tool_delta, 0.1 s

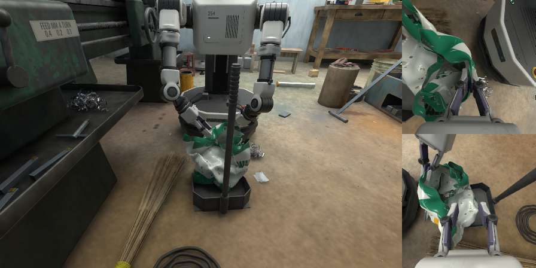R 29 410 710, 67 74 -4, -2 -4 -100, 45. L 149 453 827, -41 75 53, 43 -36 83, 2. Camera 733, 0 52 86, 100 0 0

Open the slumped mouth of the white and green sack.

R498496509503496509489 L500500500500500500498
